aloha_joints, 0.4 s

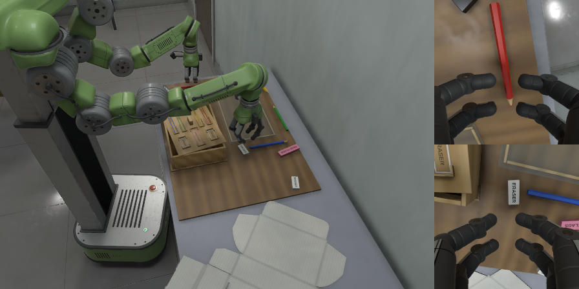R joints -10 23 60 26 126 141 109, 610 -103 136, -1 0 -100, 89 45 -1, 21, tips 18 -19 146, 18 19 146, -18 19 147, -18 -18 147. L joints 23 -37 78 72 120 148 6, 386 327 56, 0 0 -100, 2 100 0, 22, tips 19 19 130, 18 -19 131, -18 -19 130, -18 19 130. Torso joints 677. Base. Camera 527 -892 964, -2 67 -74, 100 2 0
[0.400, -0.649, 1.356, 1.259, 2.090, 2.582, 0.096, 0.18, 0.019, 0.019, 0.130, 0.018, -0.019, 0.131, -0.018, -0.019, 0.130, -0.018, 0.019, 0.130, -0.175, 0.407, 1.039, 0.458, 2.191, 2.458, 1.894, 0.17, 0.018, -0.019, 0.146, 0.018, 0.019, 0.146, -0.018, 0.019, 0.147, -0.018, -0.018, 0.147, 0.677, 0.000, 0.000, 0.000]

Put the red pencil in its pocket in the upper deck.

[0.401, -0.616, 1.264, 1.311, 2.100, 2.571, 0.263, 0.18, 0.019, 0.019, 0.130, 0.018, -0.019, 0.130, -0.018, -0.019, 0.130, -0.018, 0.019, 0.130, -0.176, 0.405, 1.040, 0.460, 2.190, 2.458, 1.895, 0.17, 0.018, -0.019, 0.146, 0.018, 0.018, 0.146, -0.018, 0.019, 0.147, -0.018, -0.018, 0.147, 0.677, 0.000, 0.000, 0.000]
